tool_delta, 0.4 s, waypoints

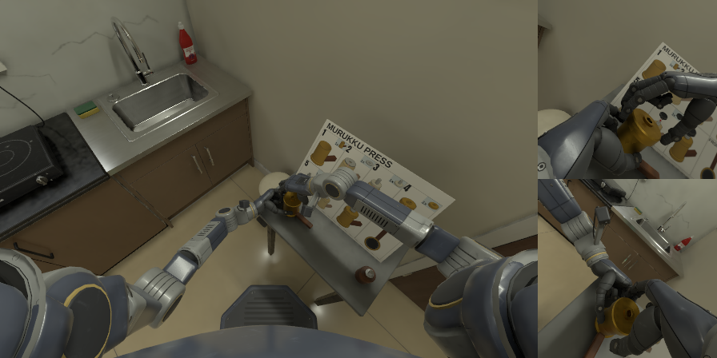R 85 673 345, 1 100 0, -77 1 64, 77, tips 15 1 124, 24 93 125, 7 93 126, -10 41 66, -21 39 59. L 79 716 349, 95 25 -17, -17 0 -99, 34, tips 15 -13 124, 15 -80 125, 6 -45 63, -10 -42 56, -22 -42 51. Base. Head 0 57. Camera 763, 0 84 54, 100 0 0

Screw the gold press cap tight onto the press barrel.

R497502499500501419501t500500500i500500500m500501500r500500499l500500500 L500500500500500500485t501474496i502526495m500500500r499500501l501501501 B500500500
